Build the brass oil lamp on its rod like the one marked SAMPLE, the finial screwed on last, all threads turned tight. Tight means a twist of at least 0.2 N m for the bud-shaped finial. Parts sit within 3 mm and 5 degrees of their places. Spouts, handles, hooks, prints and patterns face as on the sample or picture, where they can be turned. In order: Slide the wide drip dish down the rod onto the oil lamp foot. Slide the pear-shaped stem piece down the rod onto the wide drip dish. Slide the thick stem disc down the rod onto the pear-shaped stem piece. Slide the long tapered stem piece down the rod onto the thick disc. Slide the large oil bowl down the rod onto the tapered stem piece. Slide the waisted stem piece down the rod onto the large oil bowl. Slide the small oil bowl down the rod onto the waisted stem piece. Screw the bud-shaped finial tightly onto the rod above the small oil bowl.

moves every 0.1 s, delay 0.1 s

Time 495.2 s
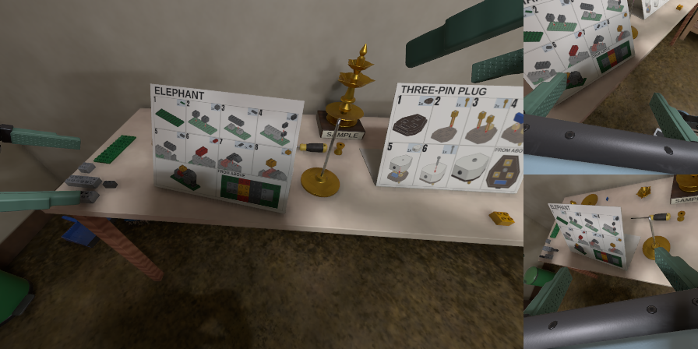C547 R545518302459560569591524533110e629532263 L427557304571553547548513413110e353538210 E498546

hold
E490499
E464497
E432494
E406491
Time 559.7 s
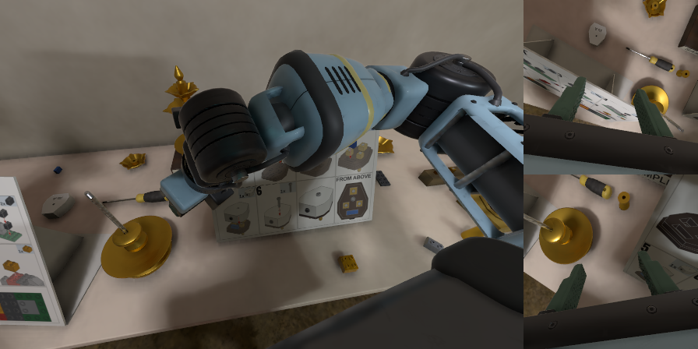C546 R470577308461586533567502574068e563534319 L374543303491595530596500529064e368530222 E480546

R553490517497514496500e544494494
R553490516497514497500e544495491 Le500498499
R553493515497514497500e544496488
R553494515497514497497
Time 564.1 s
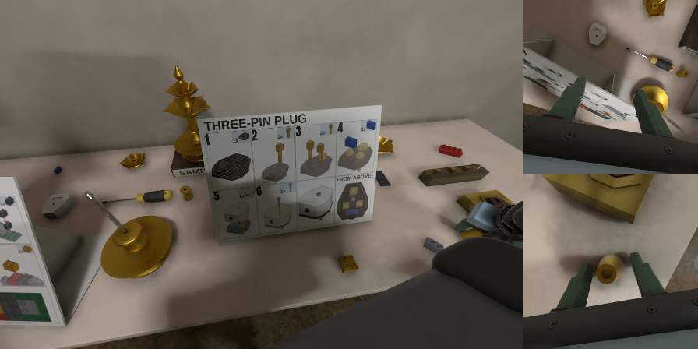C546 R635621309530591530571500429051e645551223 L374543303491595530596500529064e368530222 E480546

R500500500500500500460
R500500500500500500460
R500500499500500500467
hold
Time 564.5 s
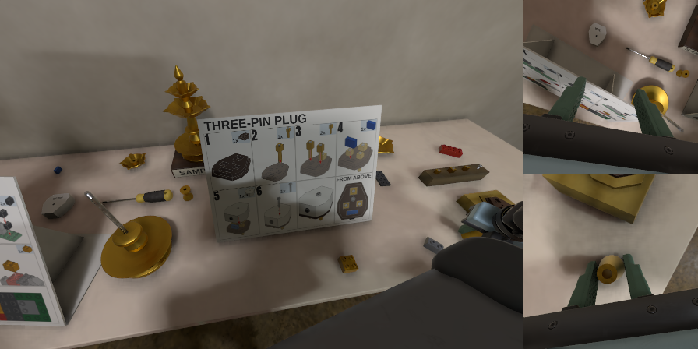C546 R635621309530591530571500429033e645551223 L374543303491595530596500529064e368530222 E480546

R500500500
hold
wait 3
R500489500
R499475501500499500500
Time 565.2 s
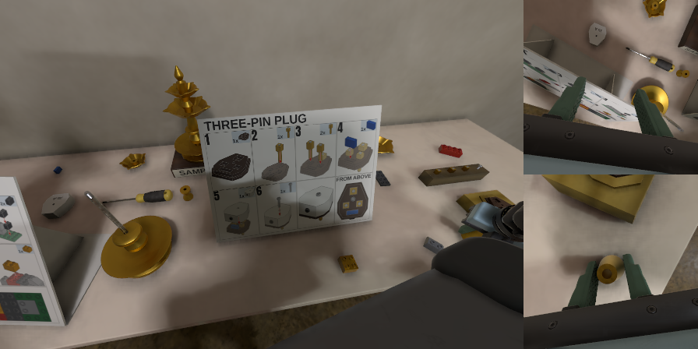C546 R635620309530591530571500429033e645551223 L374543303491595530596500529064e368530222 E480546

R495462504500498500500e499498497
R489454507500495500500e501499502 Le500500499
R479455514500491500500e502497513
R470460520500487499500e504497525 Le500499499
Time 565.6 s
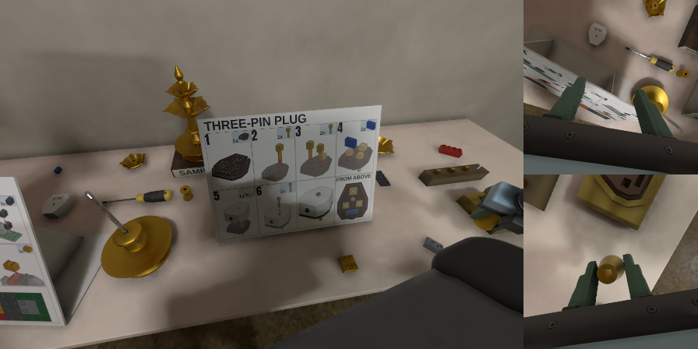C546 R631603311528591531575500433033e645550222 L374543303491595530596500529064e368530222 E480546

R464464523500484499500e502497533
R461466522500483500500e501498534
R460467519500484500500e499495536
R457469517500485500500e498496539
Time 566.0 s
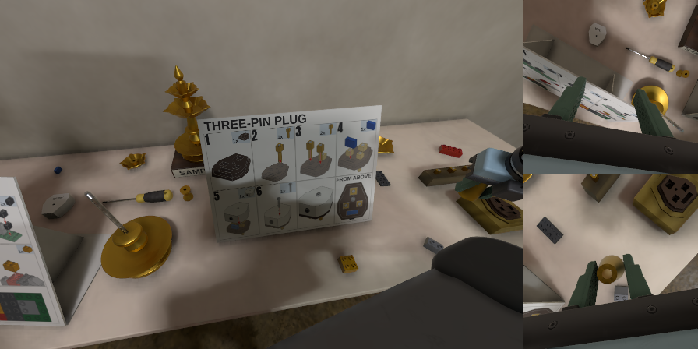C546 R615587321520591537588500453033e646549235 L374543303491595530596500529064e368530222 E480546

R455471516500485500500
R453473514500485500500
R451476511500485500500
R450478508500485500500
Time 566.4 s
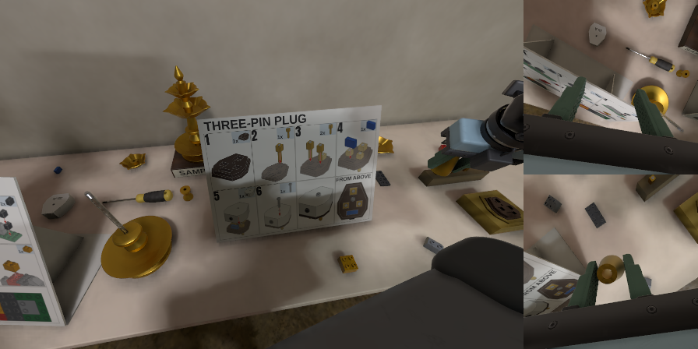C546 R595575327511591540597499475033e645546253 L374543303491595530596500529064e368530222 E480546

R449481506500486501500
R447483504500486501500
R446486501501487500500
R446489498500488500500
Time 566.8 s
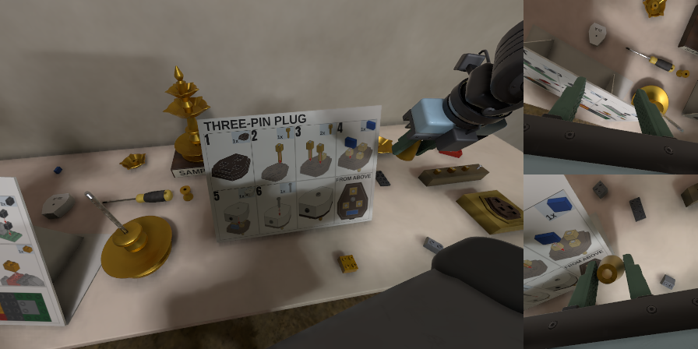C546 R571567329502591542600500496033e638542272 L374543303491595530596500529064e368530222 E480546

R445492496500489501500e472486539
R446494494500489501500e470484536
R446494492500489500500
R446496491500489500500
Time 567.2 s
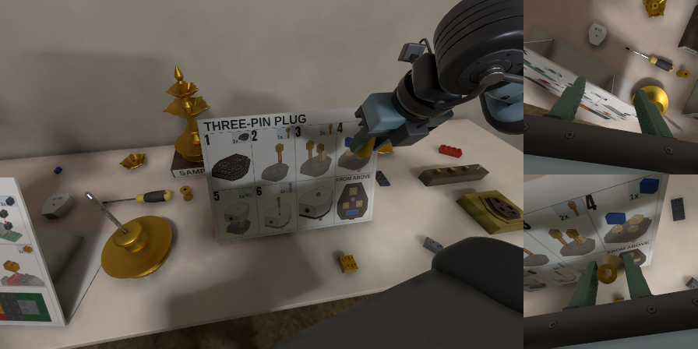C546 R547563328494591542599500514033e625536290 L374543303491595530596500529064e368530222 E480546

R446497491500488500500
R445497490500487501500e458488528
R445497488500487501500e457489525
R445497487500487501500e454489522
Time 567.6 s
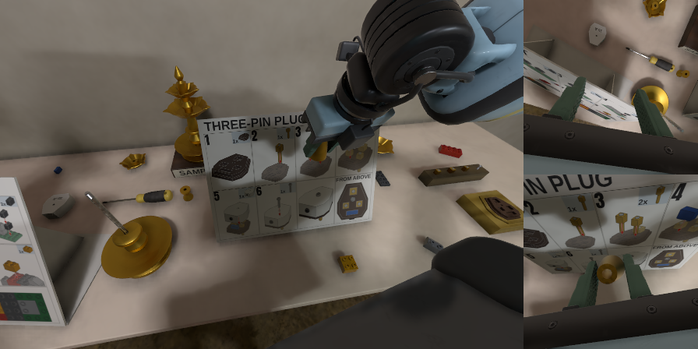C546 R523562323487591540595500532033e607531305 L374543303491595530596500529064e368530222 E480546

R446497487500486500500
R446496487500485500500
R446497486500485501500
R447497486500484501500
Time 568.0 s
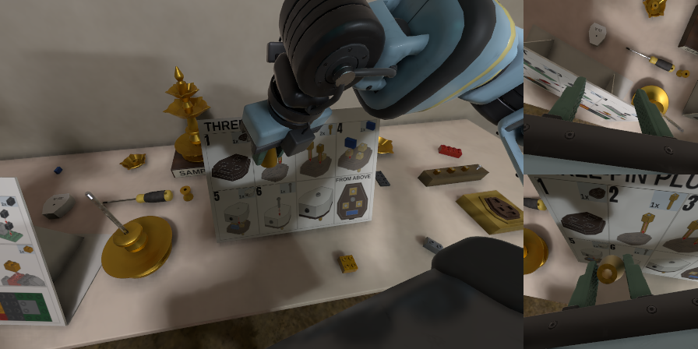C546 R498561318479591536586500551033e586527314 L374543303491595530596500529064e368530222 E480546

R446498485500483501500e456495506
R446498484501483501500
R446497484501483501500
R446497483500483500500
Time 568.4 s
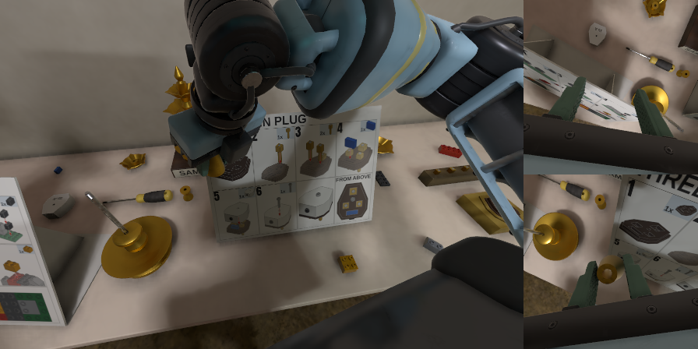C546 R475561311470591530570500571033e566526317 L374543303491595530596500529064e368530222 E480546

R447498483500482500500
R447498483500482501500
R449497483500482501500
R451497483501483501500
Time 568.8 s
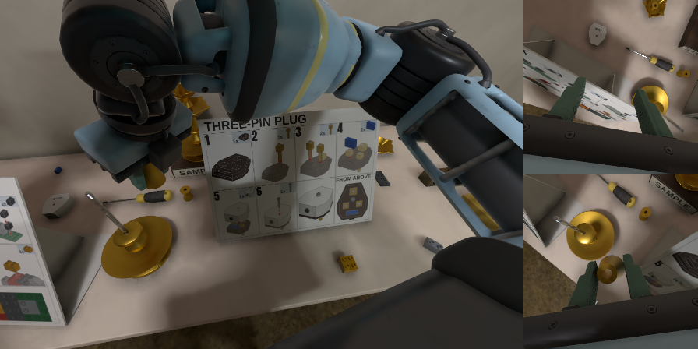C546 R451560303464591520548500588033e545526315 L374543303491595530596500529064e368530222 E480546

R461498487501487501500
R473498491500490501500
R487498496
hold
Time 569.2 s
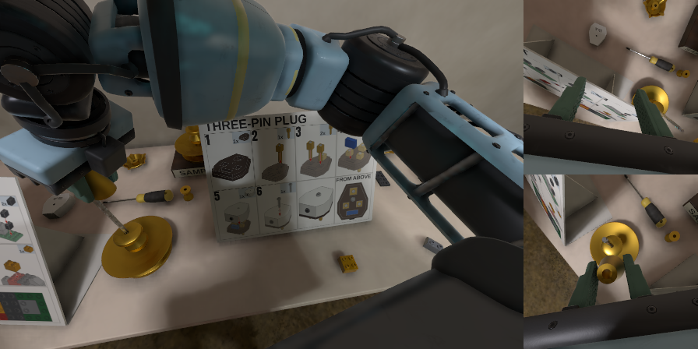C546 R436560298460591513532500595033e531527311 L374543303491595530596500529064e368530222 E480546

hold
R501499500
R499499500
R492500502
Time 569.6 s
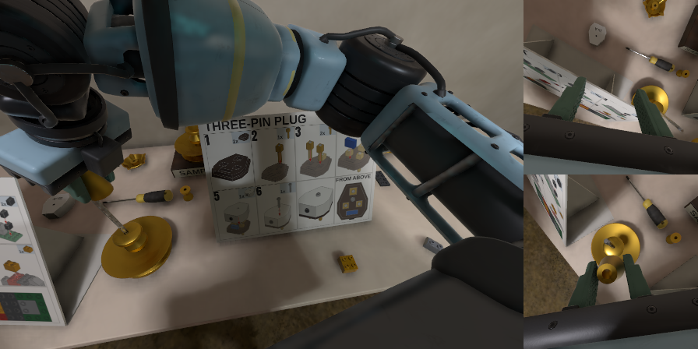C546 R435559298460591513531500595033e530527310 L374543303491595530596500529064e368530222 E480546

R485501504500499500500
R480502506
R480503506
R487504504
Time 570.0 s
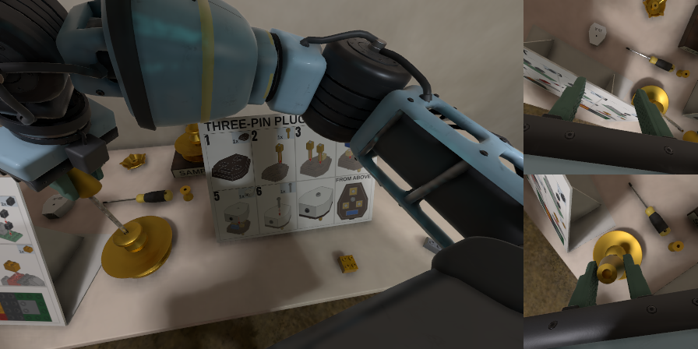C546 R428560300460591512530500595033e525528308 L374543303491595530596500529064e368530222 E480546

R496505502
R500505500
R501505500
R500505500
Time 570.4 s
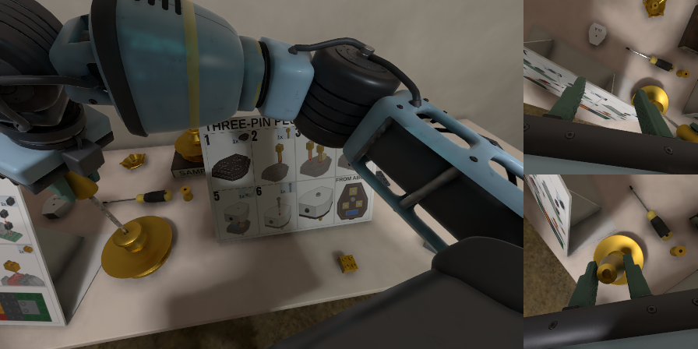C546 R426562300460591513530500595033e522529307 L374543303491595530596500529064e368530222 E480546

R500505500
hold
hold
hold
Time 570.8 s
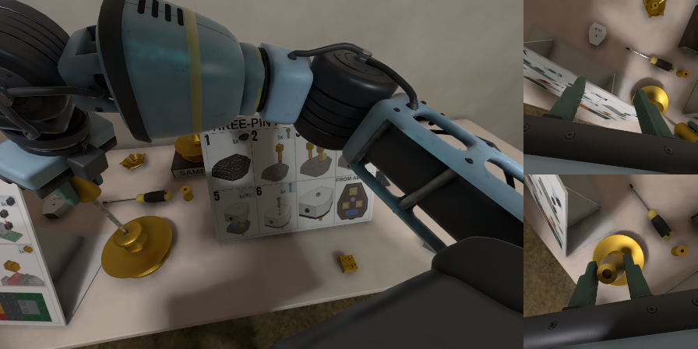C546 R426565300460591513530500595033e523530307 L374543303491595530596500529064e368530222 E480546

hold
R500509499
R500521499e503506503
R501531500e504513504
R501536500
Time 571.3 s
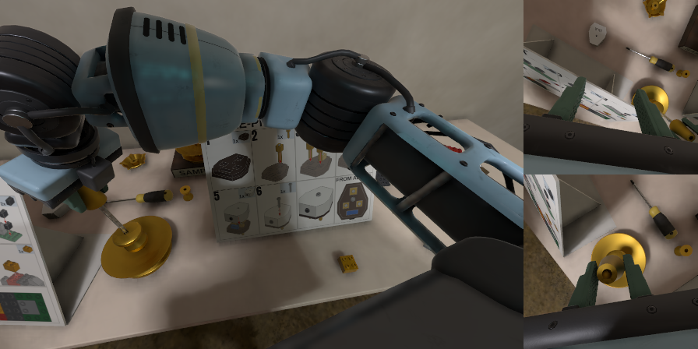C546 R426571300460591513530500595033e523532308 L374543303491595530596500529064e368530222 E480546

R500539499
R500538499
R501532500
R501527500
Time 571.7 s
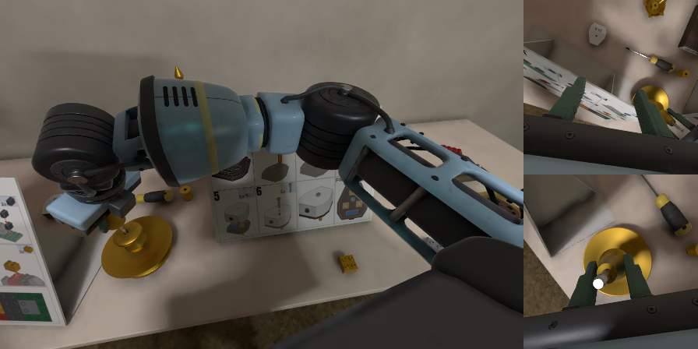C546 R426588300460591513531500595033e524541309 L374543303491595530596500529064e368530222 E480546

R501520500
R500515499
R501507499
hold
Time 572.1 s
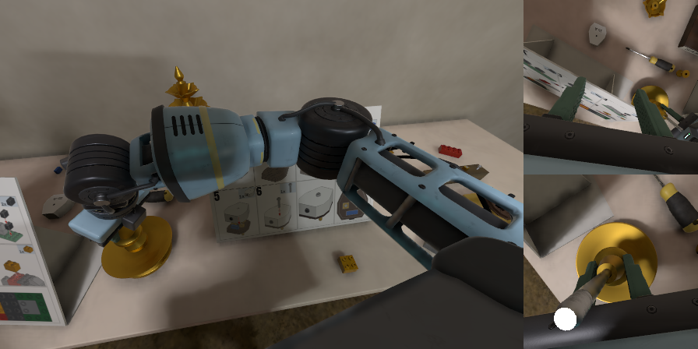C546 R426596300460591513531500595033e524546309 L374543303491595530596500529064e368530222 E480546

hold
R500500500500500500517
hold
hold
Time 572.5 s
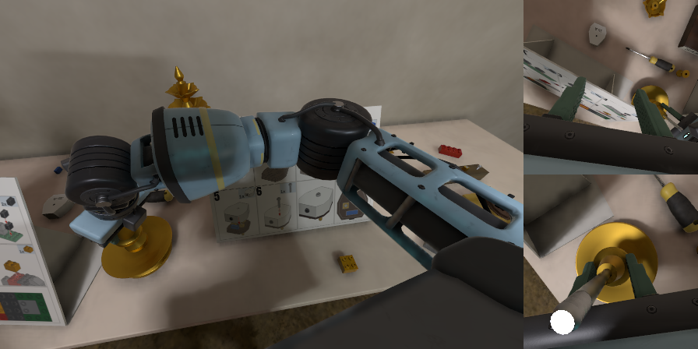C546 R426596300460591513531500595047e524547310 L374543303491595530596500529064e368530222 E480546

hold
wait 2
R508492497
R516484495
R526474495500501500500
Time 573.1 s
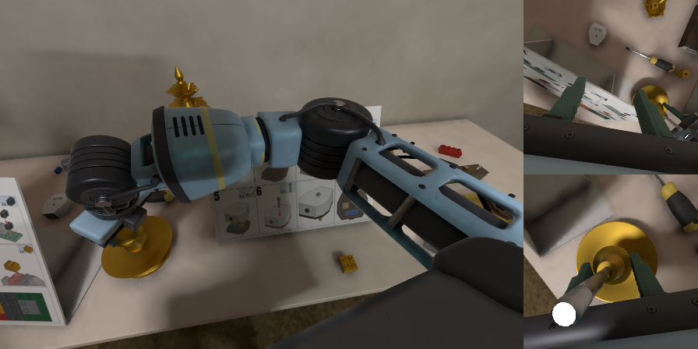C546 R427595300460591513531500595050e525546310 L374543303491595530596500529064e368530222 E480546

R533467497500502500500
R537466504500504499500
R539468512499507499500e533478509
R540469517499508499500
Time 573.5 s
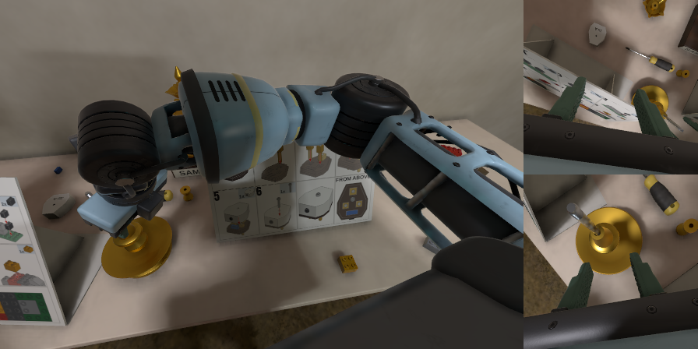C546 R441582299460590515534500594050e536539315 L374543303491595530596500529064e368530222 E480546

R540470518500508499497
R540471520500508500500
R540473521500508500500
R541474523500508499500
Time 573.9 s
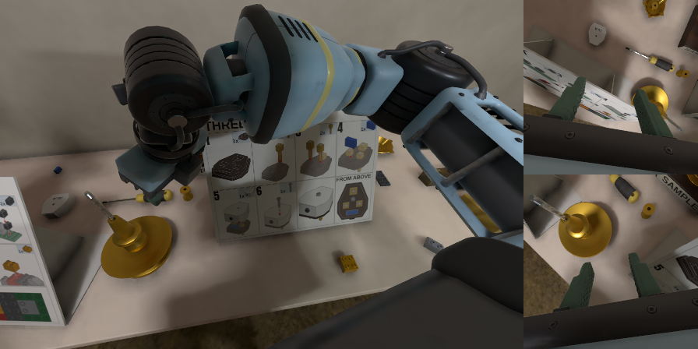C546 R459568307462591519545500589047e553531317 L374543303491595530596500529064e368530222 E480546

R541476523500508499500
R542477525500508499500
R541479527500508499497e538492495
R541481528500508500497e536493493
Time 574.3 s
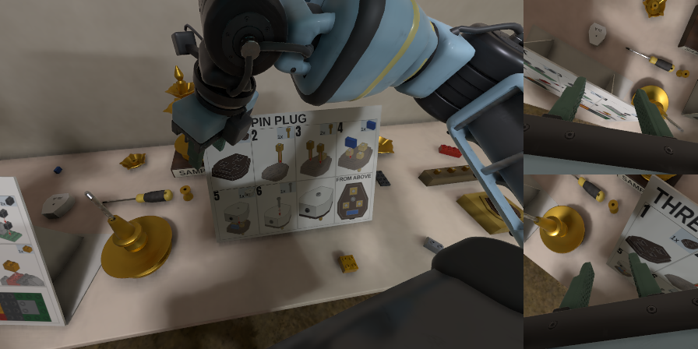C546 R475558316465591523554500584047e570527317 L374543303491595530596500529064e368530222 E480546

R541483529500507500500e537497492
R541486531500507500500
R541487532500507499500
R540490533500506499500
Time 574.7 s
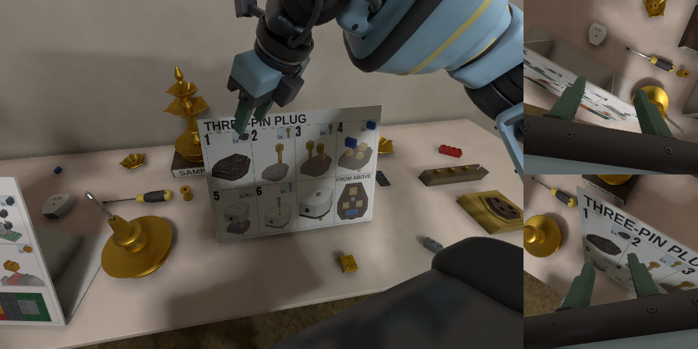C546 R495550330468591527565500576044e586526314 L374543303491595530596500529064e368530222 E480546

R540492534500506500497
R540495535500506500500
R540497536500506500500
R540501535500506500500
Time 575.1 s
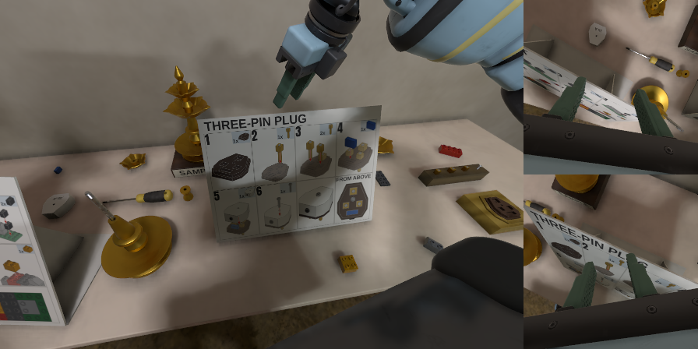C546 R511546343470591529571500571041e598528310 L374543303491595530596500529064e368530222 E480546

R541505534501506499500e520504490
R541509532501506499500
R541512530500506500500
R542516528500507500500
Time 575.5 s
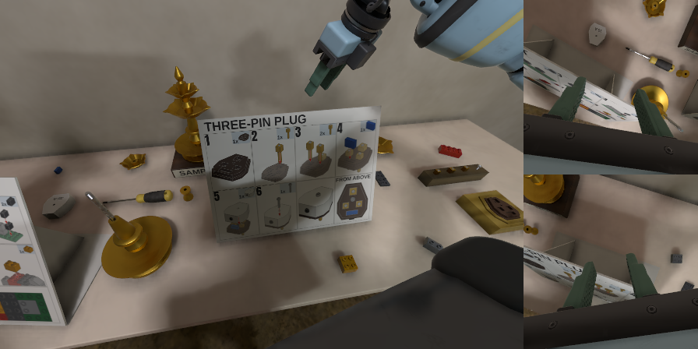C546 R531548360474591532577500564041e606531306 L374543303491595530596500529064e368530222 E480546

R543518527501507500497
R542521525500506500500
R541523525500506500500
R541525523500506499500
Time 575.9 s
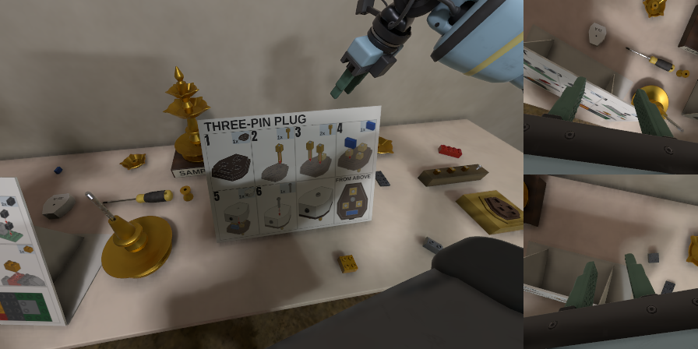C546 R550556371476591534583501556038e613536302 L374543303491595530596500529064e368530222 E480546

R540526521500506499500
R540527520500506500500
R540529520500506500500e509505493
R540530519501507500500
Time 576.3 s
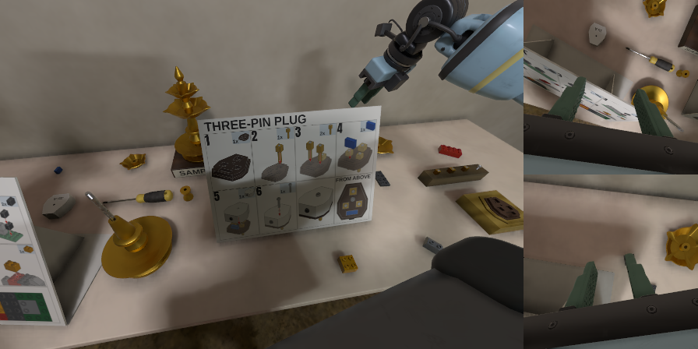C546 R568568381480591536588501548038e618541299 L374543303491595530596500529064e368530222 E480546

R540530518501507500500
R540532516500506499500
R539533516500506499500
R538533516500506500500
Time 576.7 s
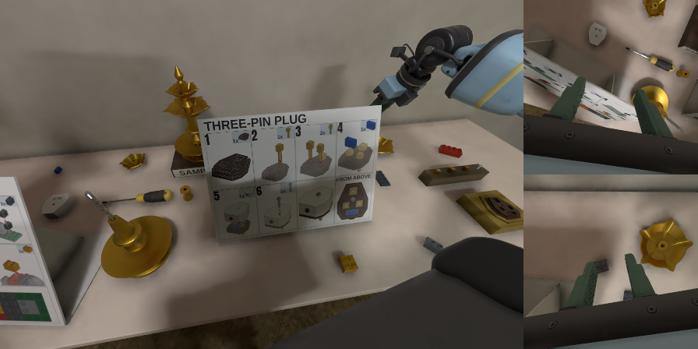C546 R586581389484591538592500539038e620543296 L374543303491595530596500529064e368530222 E480546

R537533515500506500500
R537534514500506500500
R535532513500505500500
R528525510500504499500
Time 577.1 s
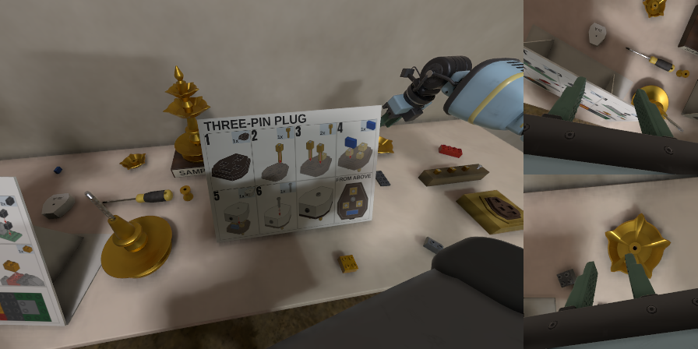C546 R603596396487591538595501531038e619548298 L374543303491595530596500529064e368530222 E480546

R518517506501503499500
R509509503
R502502501500501500500
hold
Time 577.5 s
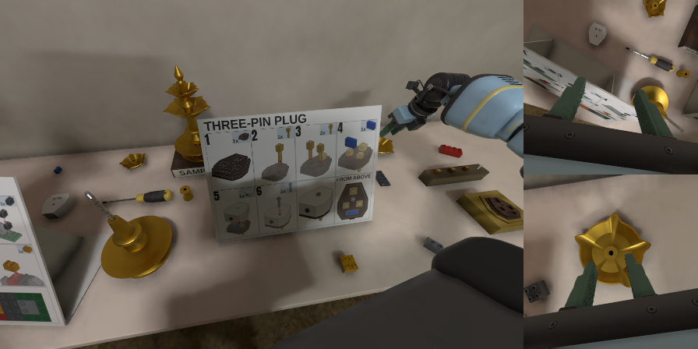C546 R612605398489591539596500526038e616551300 L374543303491595530596500529064e368530222 E480546

hold
R498510504500502500500
R496521508500504500500
R496530510500503500500
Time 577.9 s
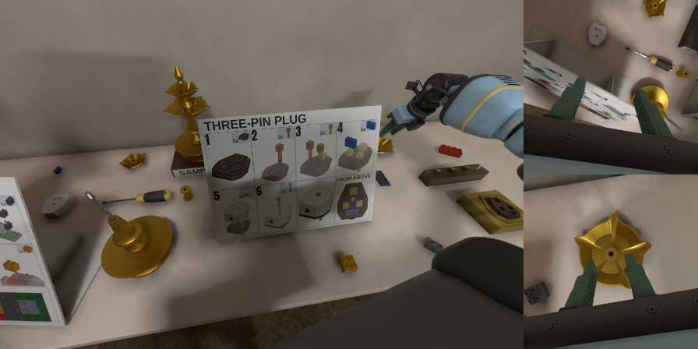C546 R611606399490591539597500525038e615552301 L374543303491595530596500529064e368530222 E480546

R497531509500502500500
R498524506
R499514503
R500506501
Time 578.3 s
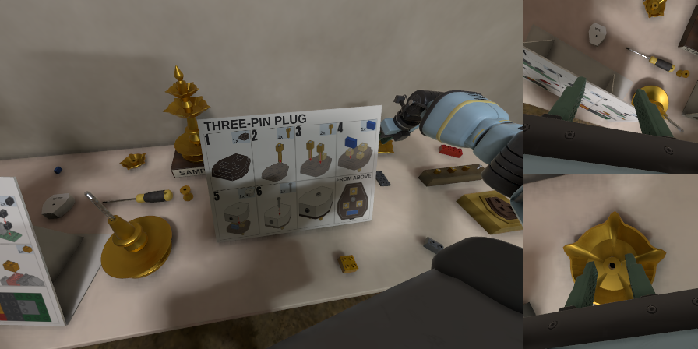C546 R610618403491592539598501521038e608557305 L374543303491595530596500529064e368530222 E480546

hold
hold
R500500500500500499462
hold
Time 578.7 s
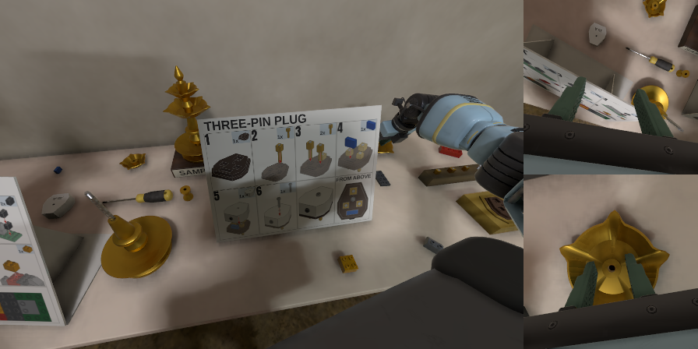C546 R610620403491591539598500521038e607558306 L374543303491595530596500529064e368530222 E480546

hold
hold
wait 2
R501488500
R500475500
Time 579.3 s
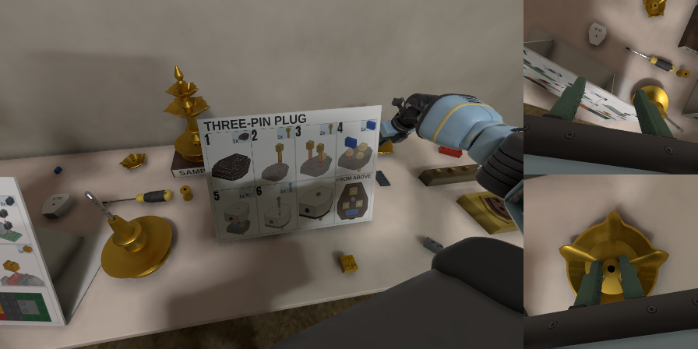C546 R610620403492592539598500521023e607558306 L374543303491595530596500529064e368530222 E480546

R498461498501498501500
R496451493500495501500
R494448485500490500500
R490452478500485500500
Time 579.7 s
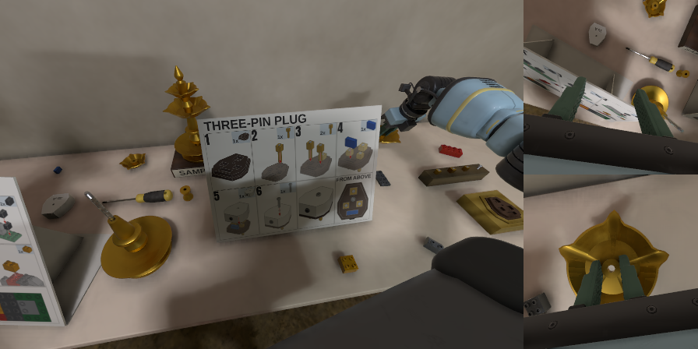C546 R609605402490591539597500525023e612552303 L374543303491595530596500529064e368530222 E480546

R488455471500482500500e525482480
R487457467500481500500
R487459465500482500500
R487460465499482501500
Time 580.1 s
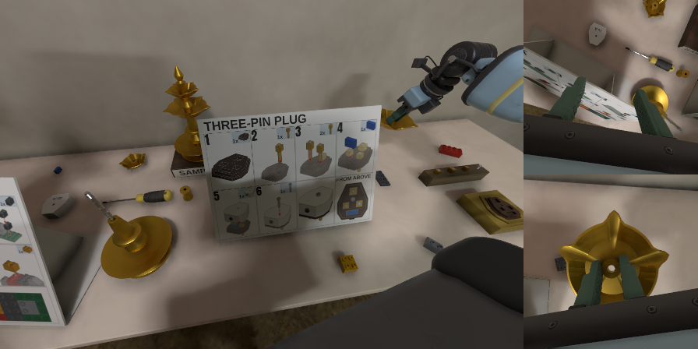C546 R604585390481591536588499548023e623544294 L374543303491595530596500529064e368530222 E480546

R487461465499481501500
R488464466500482500500
R490471473500486500500
R493479481500490501500
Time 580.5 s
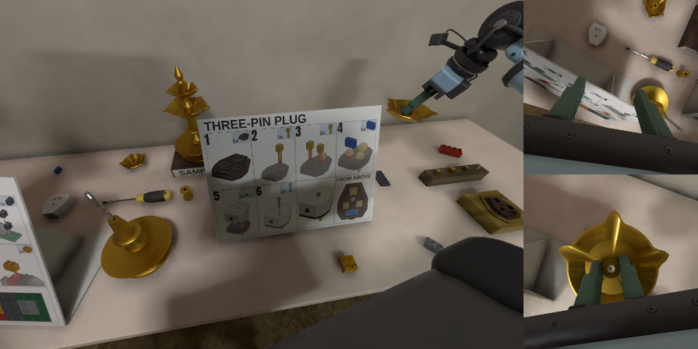C546 R599569375472591529572499570023e629541286 L374543303491595530596500529064e368530222 E480546

R496489490
hold
hold
hold
hold
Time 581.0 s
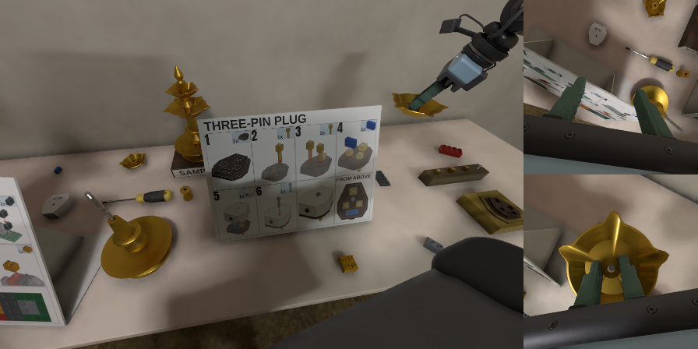C546 R597563370469591527565500576023e630541285 L374543303491595530596500529064e368530222 E480546

R500499500 L500499500
R500494500e499498502 L500494500e500501502
R500485500e498494502 L500486499501500500500e501496504
R500478500e497488503 L500479499e502489503
R500473499501500500500e496487504 L500474499e504484505
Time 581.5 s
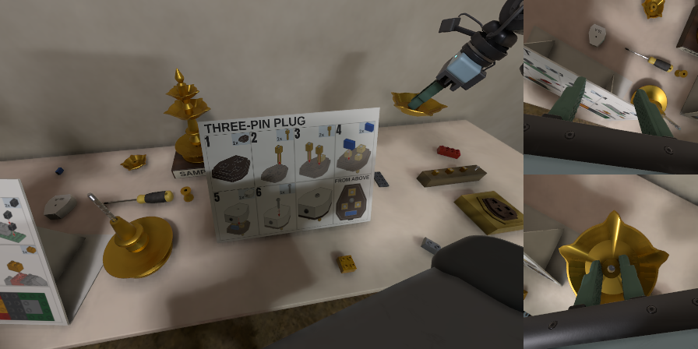C546 R597563370469591527565500576023e630542286 L374542304491595530596499529064e368531223 E480546

R500475499e497487503 L501477499e503484504
R500480499e497486501 L500481499500499501500e503485501
R500479500e497483501 L500480500e502481499
R500477500e497481501 L500478500501500500500e504480499
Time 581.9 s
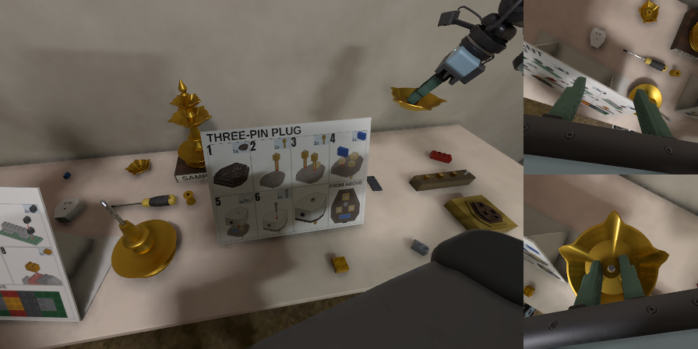C546 R596561373469591527565499576023e627544290 L373540306491595531596500529064e369533227 E480546

R500479500e498481499 L500480500e504482498
R500481499e498482499 L500482500e504482499
R500482500e497484500 L500484500e505482499
R500487501e496485500 L500488501499500500500e505483499
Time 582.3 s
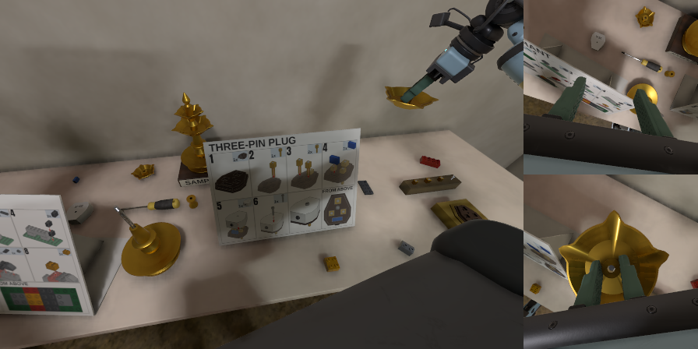C546 R595562377469591527565499576023e625547294 L372541311491594531596500529064e369534231 E480546

Re497489499 L499496502e504488498
R500502500499500499500 L499503501499500500500e502497500
R500503500 L499505500
hold
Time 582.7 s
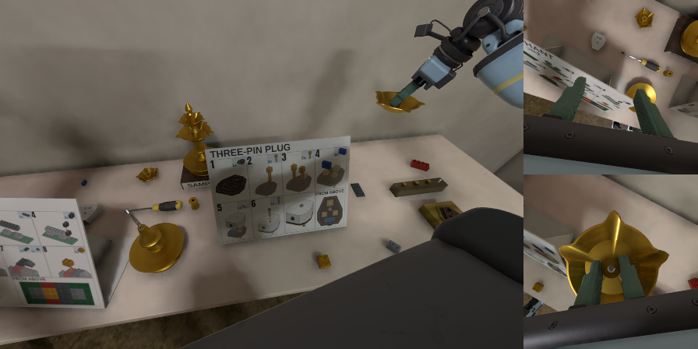C546 R593568382469591527565500576023e621551299 L369547316491595530596500529064e368538236 E480546

hold
hold
hold
L500499500 B500502500
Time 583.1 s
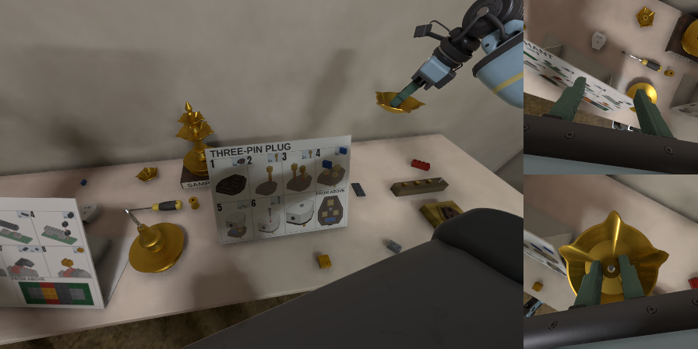C546 R593568382470592526565500576023e621550299 L370547316491595530596500529064e369538236 E480546

B501504499
B501507499
B501509499
B502511498
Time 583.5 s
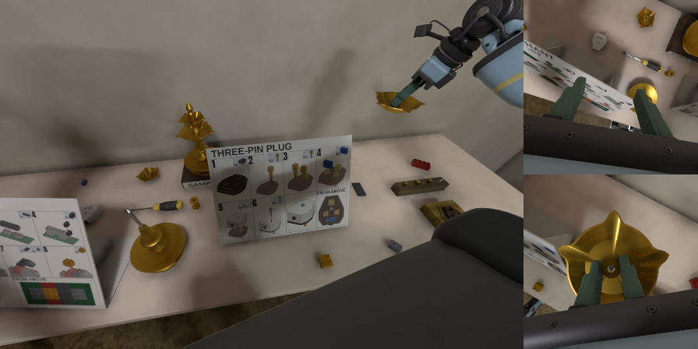C546 R593568382469592526565500576023e621550299 L370547316491595530596500529064e368538235 E480546

B503513497
B503515497
B503518497
R499498499 B503520497
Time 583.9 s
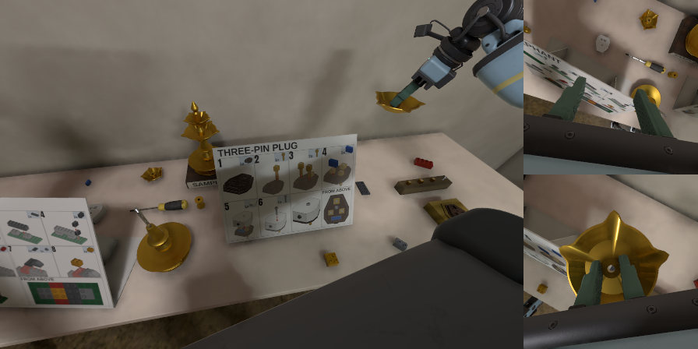C546 R593568382469591526565500576023e621550299 L370547316491595530596500529064e368538235 E480546

B503522497
B503523496
B504525495
B505527495
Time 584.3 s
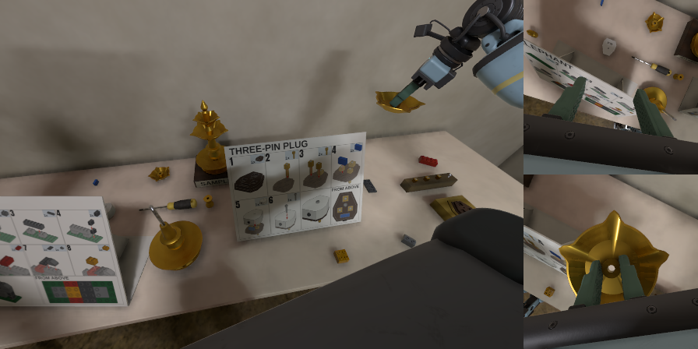C546 R593567382470591526565500576023e621550299 L370547316491595530596500529064e369538236 E480546

B505529496
B505530495
B505531495
B505532494
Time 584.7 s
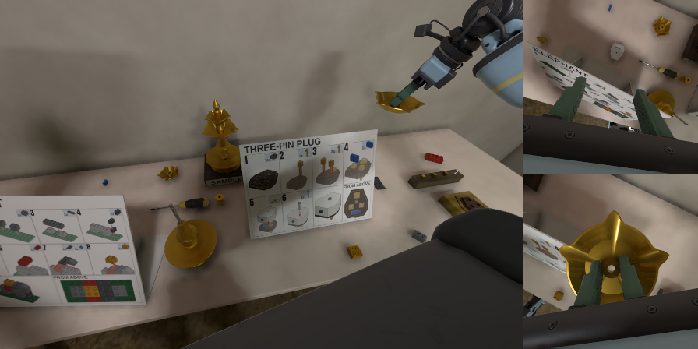C546 R593567382470592526565500576023e621550299 L370547316491595530596500529064e369538235 E480546

B506534494
B506535494
B506536494
B506537494
